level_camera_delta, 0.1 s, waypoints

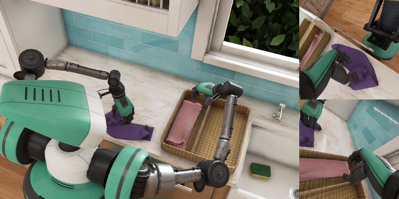R 244 966 923, -10 99 14, -60 -17 78, 44, tips 15 17 124, 21 77 125, 4 76 126, -12 77 121, -27 78 109. L -122 1058 898, -27 93 23, -68 -36 64, 42, tips 15 -18 124, 21 -75 125, 4 -76 125, -12 -76 122, -28 -78 109. Base. Camera 2030, 2 72 69, 100 -2 0

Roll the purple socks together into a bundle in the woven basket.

R500500500t500500500i500501500m500500500r500500500l500500500 L491491510488504489514t500507500i500493500m500493500r500493500l500494500 B500500500
